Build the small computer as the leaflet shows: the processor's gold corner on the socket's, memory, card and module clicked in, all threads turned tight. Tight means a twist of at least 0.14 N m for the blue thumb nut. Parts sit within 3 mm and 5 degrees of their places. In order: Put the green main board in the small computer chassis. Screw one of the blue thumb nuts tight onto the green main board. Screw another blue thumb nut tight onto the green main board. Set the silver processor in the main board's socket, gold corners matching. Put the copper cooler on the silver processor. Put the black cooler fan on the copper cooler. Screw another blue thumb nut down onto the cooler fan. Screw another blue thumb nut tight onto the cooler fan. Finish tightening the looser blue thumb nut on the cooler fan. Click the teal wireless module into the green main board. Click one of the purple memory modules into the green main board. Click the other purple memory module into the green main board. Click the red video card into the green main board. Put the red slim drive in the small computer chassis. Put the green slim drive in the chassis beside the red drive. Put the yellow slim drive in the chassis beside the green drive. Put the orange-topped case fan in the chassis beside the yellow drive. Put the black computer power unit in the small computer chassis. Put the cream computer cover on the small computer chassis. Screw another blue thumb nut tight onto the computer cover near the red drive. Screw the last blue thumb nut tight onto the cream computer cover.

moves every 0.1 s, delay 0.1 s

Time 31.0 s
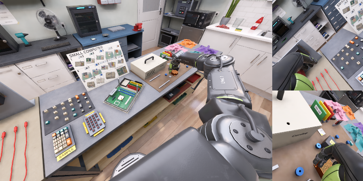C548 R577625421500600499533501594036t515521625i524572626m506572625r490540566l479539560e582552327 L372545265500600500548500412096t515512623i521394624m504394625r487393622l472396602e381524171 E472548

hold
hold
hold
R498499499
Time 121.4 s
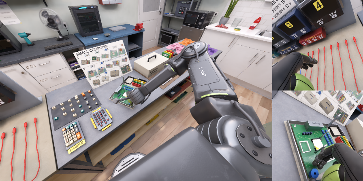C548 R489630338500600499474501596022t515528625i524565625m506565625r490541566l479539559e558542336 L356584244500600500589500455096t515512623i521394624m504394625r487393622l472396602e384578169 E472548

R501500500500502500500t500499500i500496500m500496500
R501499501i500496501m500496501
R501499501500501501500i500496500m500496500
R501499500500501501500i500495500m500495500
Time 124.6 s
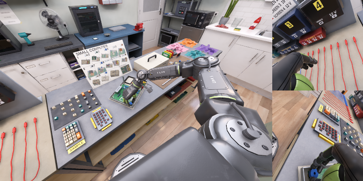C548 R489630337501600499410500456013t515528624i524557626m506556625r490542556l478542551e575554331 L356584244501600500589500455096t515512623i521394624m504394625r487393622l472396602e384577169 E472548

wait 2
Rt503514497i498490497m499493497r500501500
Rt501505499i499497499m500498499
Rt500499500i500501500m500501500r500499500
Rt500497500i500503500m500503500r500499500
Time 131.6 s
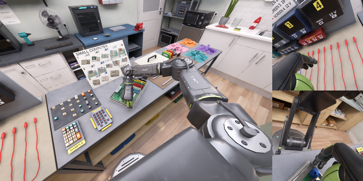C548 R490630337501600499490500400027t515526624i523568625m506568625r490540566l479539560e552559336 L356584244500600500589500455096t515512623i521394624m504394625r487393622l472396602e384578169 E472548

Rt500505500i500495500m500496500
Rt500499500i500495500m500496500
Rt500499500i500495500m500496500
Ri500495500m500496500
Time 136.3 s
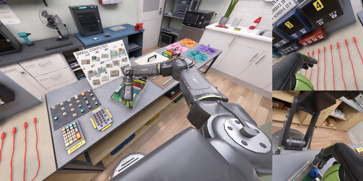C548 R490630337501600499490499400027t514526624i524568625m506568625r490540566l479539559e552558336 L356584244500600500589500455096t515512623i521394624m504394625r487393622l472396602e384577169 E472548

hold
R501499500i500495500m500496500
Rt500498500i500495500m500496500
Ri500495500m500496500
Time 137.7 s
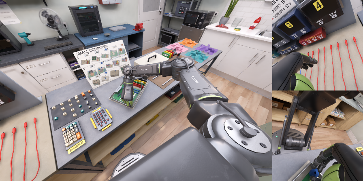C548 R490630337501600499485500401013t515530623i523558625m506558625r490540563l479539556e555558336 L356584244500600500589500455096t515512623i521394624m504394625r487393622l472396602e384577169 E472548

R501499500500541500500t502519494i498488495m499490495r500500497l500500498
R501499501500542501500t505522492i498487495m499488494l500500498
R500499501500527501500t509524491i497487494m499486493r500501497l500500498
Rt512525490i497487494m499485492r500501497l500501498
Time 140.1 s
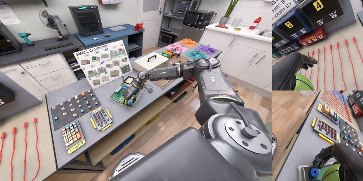C548 R489631338501600499412500453029t516525624i523568625m506569625r490540565l478540558e575556331 L356584244500600500589500455096t515512623i521394624m504394625r487393622l472396602e384578169 E472548

Rm500499500l500500501
R501497499
R502486500500499500500
R504476502500496500500l501499501
R507479504500491500500
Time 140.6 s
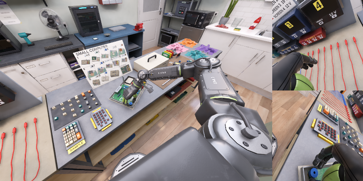C548 R489627338501600499413500451027t515526625i523568625m506568625r490540566l478540559e576554330 L356584244500600500589500455096t515512623i521394624m504394625r487393622l472396602e384578169 E472548

R511488507500486500500
R512493509500484500500e493498503
R513495509500483500500e491498504
R513496509500482500500
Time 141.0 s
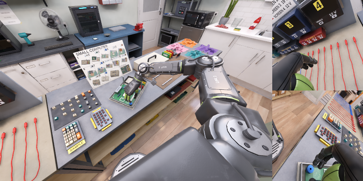C548 R494622341500600500425500434027t515526625i523568625m506568625r490540566l479539560e574553331 L356585244500600500589500455096t515512623i521394624m504394625r487393622l472396602e384578169 E472548

R513497509500482499500
R513496509500483499500
R513496509500483500500
R513496509500483500500
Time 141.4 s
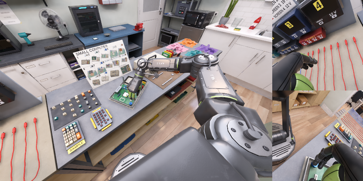C548 R499620345501600500445500416027t515526625i523568625m506568625r490540566l479539560e570553333 L356584244500600500589500455096t515512623i521394624m504394625r487393622l472396602e384577169 E472548

R513496509500482500500
R512497509500483500500
R512498509500483499500
R513498509500482499500
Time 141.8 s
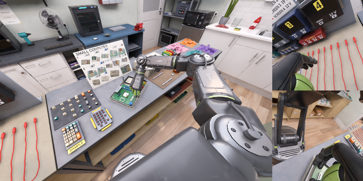C548 R505619350500600499470499405027t515526625i523568625m506568625r490540566l479539560e565553334 L356584244500600500589500455096t515512623i521394624m504394625r487393622l472396602e384578169 E472548

R513498509500483500500
R513498509500483500500
R513498509501482500500
R513499509501483500500
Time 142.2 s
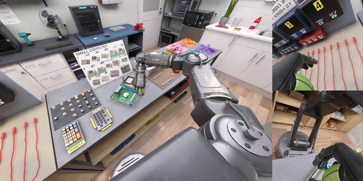C548 R510618354500600499497499400027t515526625i523568625m506568625r490540566l479539560e561552335 L356584244500600500589500455096t515512623i521394624m504394625r487393622l472396602e384578168 E472548

R513499509500483499500
R513499509500482499500
R513499509500482500500
R513500509500483500500
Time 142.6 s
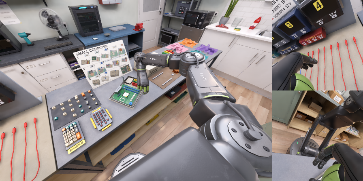C548 R515618358500600499524499403027t515526625i523568625m506568625r490540566l479539560e558552336 L356584244500600500589500455096t515512623i521394624m504394625r487393622l472396602e384578168 E472548

R513500509501483500500e495494501
R513500509501483500500e495490501
R512499508500484499500e495491501
R510499506500487499500e495495501
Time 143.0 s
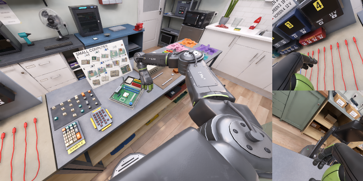C548 R521619363500600500548500412027t515526625i523568625m506568625r490540566l479539560e556549336 L356584244500600500589500455096t515512623i521394624m504394625r487393622l472396602e384578168 E472548

R507499505500491500500
R504499502500495500500
hold
hold
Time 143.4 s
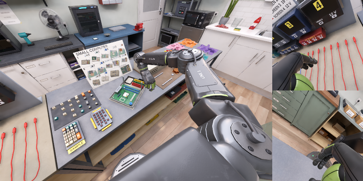C548 R523619365501600499558499419027t515526625i523568625m506568625r490540566l479539560e556548336 L356584244500600500589500455096t515512623i521394624m504394625r487393622l472396602e384578168 E472548

hold
hold
R500500499
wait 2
R501499499
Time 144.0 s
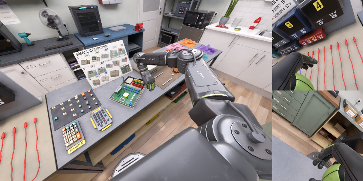C548 R523619364501600500558499419027t515526625i523568625m506568625r490540566l479539560e556548336 L356584244500600500589500455096t515512623i521394624m504394625r487393622l472396602e384578168 E472548

hold
R501499499
B500497501
B501490504
B503479508
B504467511
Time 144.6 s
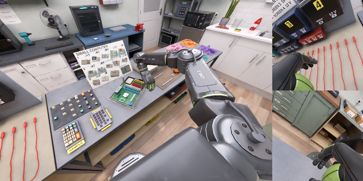C548 R524618365501600500558499419027t515526625i523568625m506568625r490540566l479539560e558549337 L357585244501600500589499455096t515512623i521394624m504394625r487393622l472396602e386578170 E472548

B505457515
B506450518
B506444520
B507441521
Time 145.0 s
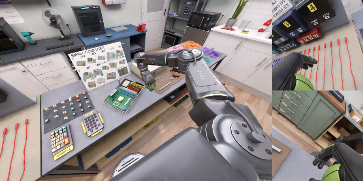C548 R523619365501600500558499419027t515526625i523568625m506568625r490540566l479539560e556549336 L357584244500600500589500455096t515512623i521394624m504394625r487393622l472396602e384577169 E472548

B507440521
B507442521
B507445520
B506450518
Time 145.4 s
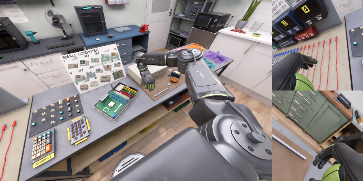C548 R523619364501600500558499419027t515526625i523568625m506568625r490540566l479539560e555548336 L356584244500600500589500455096t515512623i521394624m504394625r487393622l472396602e384578168 E472548

B505458515
B504466512
B503476508
B501487505
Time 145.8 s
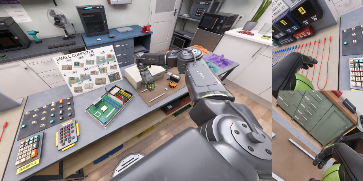C548 R522619364501600499558499419027t515526625i523568625m506568625r490540566l479539560e555548335 L356584243500600500589500455096t515512623i521394624m504394625r487393622l472396602e383578168 E472548

hold
hold
hold
hold
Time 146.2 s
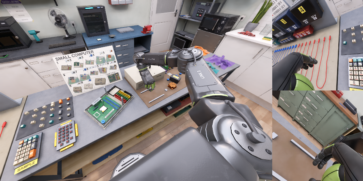C548 R523619364501600500558499419027t515526625i523568625m506568625r490540566l479539560e556548336 L356585244501600500589499455096t515512623i521394624m504394625r487393622l472396602e385578169 E472548

hold
hold
hold
hold
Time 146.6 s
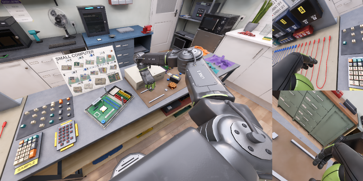C548 R523619364501600500558499419027t515526625i523568625m506568625r490540566l479539560e556548336 L356584243500600500589500455096t515512623i521394624m504394625r487393622l472396602e384578168 E472548

hold
R505495502500494500500t500496500i500504500m500504500e498494500 Le500500500
R509491506500488500500e498487500
R512489509500484500500e500486499
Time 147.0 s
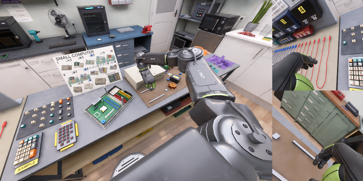C548 R525617366501600500565499424033t515523625i523571625m506571625r490540566l479539560e556546336 L356585244500600500589500455096t515512623i521394624m504394625r487393622l472396602e384578168 E472548

R513488510500483500500e503491499
R514487510500482500500e506491498
R513487510500482500500e506491498
R514489509500482500500
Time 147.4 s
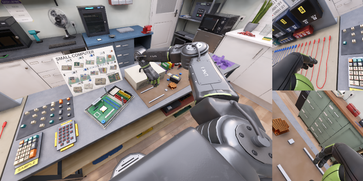C548 R530612370501600499583499445035t515522625i523572625m506572625r490540566l479539560e558541335 L356584244500600500589500455096t515512623i521394624m504394625r487393622l472396602e384578168 E472548

R513488509500482500500
R513489510500482500500
R513491510500482500500
R514492510501481500500
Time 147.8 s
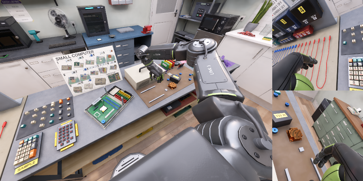C548 R535608375500600499595499470035t515522625i523572625m506572625r490540566l479539560e563538334 L356584244500600500589500455096t515512623i521394624m504394625r487393622l472396602e384578169 E472548

R514493509501482500500
R513494509500482500500
R513495510500482499500
R513496510500482500500
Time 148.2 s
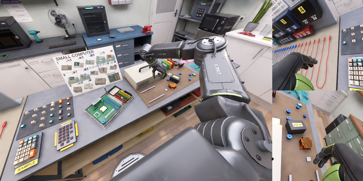C548 R541605380501600499600499498035t515522625i523572625m506572625r490540566l479539560e569536332 L356584244500600500589500455096t515512623i521394624m504394625r487393622l472396602e384578169 E472548

R513497509500482500500
R514498509501482500500
R513499510501482500500
R513499509500482500500
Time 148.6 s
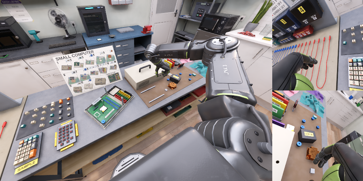C548 R546605384501600500596499526035t515522625i523572625m506572625r490540566l479539560e576535329 L356584244500600500589500455096t515512623i521394624m504394625r487393622l472396602e384578169 E472548

R513499509500482500500
R513499510500482500500
R514499510500481500500
R513499509501481500500
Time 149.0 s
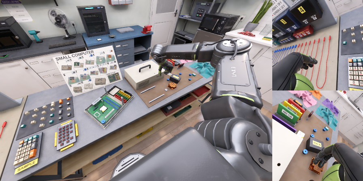C548 R552605389501600499585500553035t515522625i523572625m506572625r490540566l479539560e584536325 L356584244500600500589500455096t515512623i521394624m504394625r487393622l472396602e384578169 E472548

R513499509501482501500
R513499509500482501500
R513499510500482500500
R513499510501482500500
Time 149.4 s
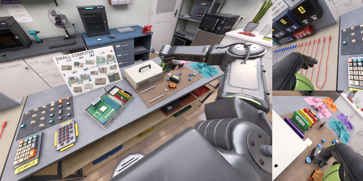C548 R557605394500600499567500574035t515522625i523572625m506572625r490540566l479539560e592538321 L356584244500600500589500455096t515512623i521394624m504394625r487393622l472396602e384578169 E472548

R513499509501482500500
R513498509500482500500
R513498509500482500500
R513499509501482500500
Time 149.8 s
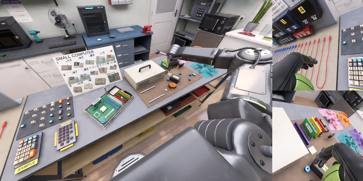C548 R563605398501600499543501590035t515522625i523572625m506572625r490540566l479539560e598541316 L356584244500600500589500455096t515512623i521394624m504394625r487393622l472396602e384578169 E472548

R513500510501482500500
R513500509500482501500
R513501509500482501500
R513506509500482500500
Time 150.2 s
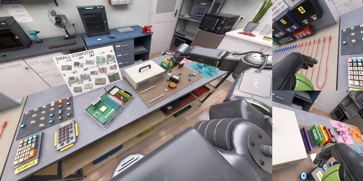C548 R568606403500600499517501599035t515522625i523572625m506572625r490540566l479539560e601543313 L356584244500600500589500455096t515512623i521394624m504394625r487393622l472396602e384578169 E472548

R512514509500482500500
R508529506501488500500
R504541502501494500500
R502539499
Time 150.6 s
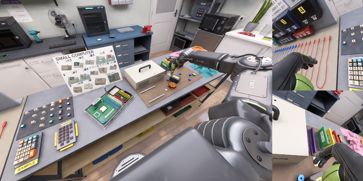C548 R572618406500600499498501600035t515522625i523572625m506572625r490540566l479539560e599546315 L356584244500600500589500455096t515512623i521394624m504394625r487393622l472396602e384578169 E472548

R500528499
R500514499
hold
hold
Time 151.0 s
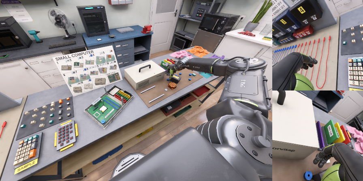C548 R572626406500600499497501600035t515522625i523572625m506572625r490540566l479539560e598548316 L356584244500600500589500455096t515512623i521394624m504394625r487393622l472396602e384578168 E472548

hold
hold
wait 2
R499498499
hold
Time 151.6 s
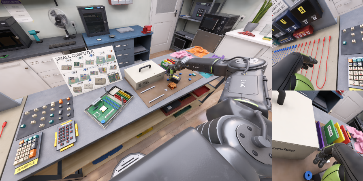C548 R572626406500600499498501600035t515522625i523572625m506572625r490540566l479539560e598548316 L356584244500600500589500455096t515512623i521394624m504394625r487393622l472396602e384578169 E472548

hold
hold
R501509498
R501519498
R500519499
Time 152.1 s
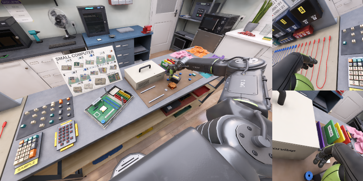C548 R572629406500600499498501600035t515522625i523572625m506572625r490540566l479539560e597549317 L356584244500600500589500455096t515512623i521394624m504394625r487393622l472396602e384578169 E472548

R500512499
R500505499
hold
R500499499
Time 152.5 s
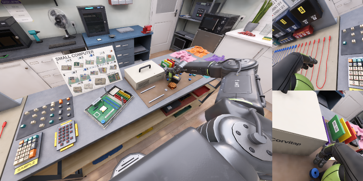C548 R572634405500600499498501600035t515522625i523572625m506572625r490540566l479539560e596550318 L356584244500600500589500455096t515512623i521394624m504394625r487393622l472396602e384578168 E472548

hold
Rt500507500i500496500m500495500
hold
Rt500506500m500495500
Rt500505500i500496501m500495500
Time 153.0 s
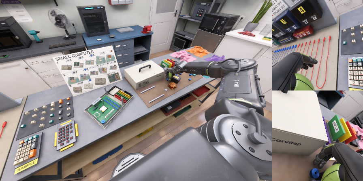C548 R572634406500600499498501600026t515527625i523569625m506568625r490540566l479539560e595550318 L356584244500600500589500455096t515512623i521394624m504394625r487393622l472396602e384578169 E472548

Rt500505500m500495500
Ri500495500m500495500
Rt500505500i500493500m500495500
Rt500500499i500493500m500499500
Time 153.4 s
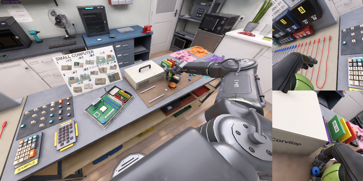C548 R572634406500600499498501600016t515532625i524564626m506563626r490540566l479539560e595550318 L356584244500600500589500455096t515512623i521394624m504394625r487393622l472396602e384578169 E472548

Rt500503499i500498499m500498499
Rt501510497i499497498m500496498r500500498l500501499
Rt501514496i499497498m500495498r500500497l500500497
Ri499495498l501500497
